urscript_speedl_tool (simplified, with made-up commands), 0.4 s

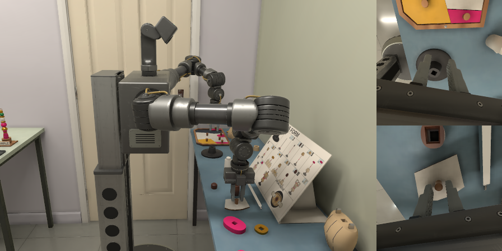R 202 593 955, 0 100 0, 100 0 2, 24. L 160 501 1538, 0 100 0, 98 0 -20, 30. Base. Camera 627, 1 30 95, 100 -2 0

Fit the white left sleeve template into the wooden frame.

right: speedl(in_tool([-0.001, 0.001, 0.020, 0.00, 0.00, 0.00]), a=5)
right: rq_move(199)
left: speedl(in_tool([0.000, 0.000, 0.000, 0.00, 0.00, 0.00]), a=5)
left: rq_move(186)
set_base([0.000, 0.000, 0.000])
